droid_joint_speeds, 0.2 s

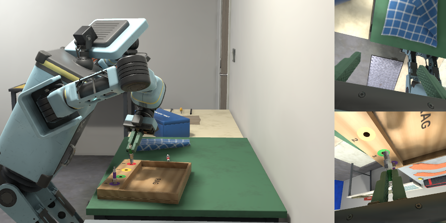R joints 144 26 -118 124 -62 104 18, 327 -222 130, -27 -61 -74, 93 -36 -4, 9. L joints 72 95 0 135 -54 116 -128, 255 387 270, 0 0 -100, 0 -100 0, 110. Torso joints 386. Base. Camera 506 -1806 557, -3 98 -18, 100 3 0

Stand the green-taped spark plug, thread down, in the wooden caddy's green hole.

[-0.13, -0.09, -0.34, 0.19, 0.02, 0.16, 0.40, 1.00, 0.01, 0.00, -0.01, 0.00, 0.00, 0.00, 0.00, 0.00, 0.000, 0.000, 0.000, 0.00]
